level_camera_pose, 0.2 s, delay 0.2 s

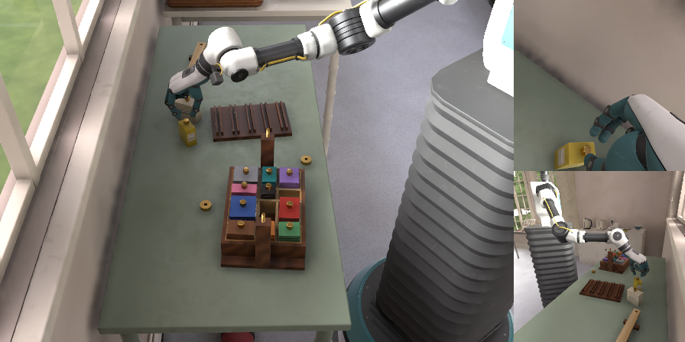R -188 927 1169, -4 100 -1, -100 -4 -2, 22, tips 16 28 124, 24 65 125, 6 65 125, -10 41 66, -21 39 60. Base. Camera 1030, 0 70 71, 100 0 0
R453732542496600499400496498022t500500500i500500500m500500500r500500500l500500500 B500500500

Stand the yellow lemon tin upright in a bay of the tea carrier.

R453737542496600500400496498014t499504500i500496500m500495500l500500499
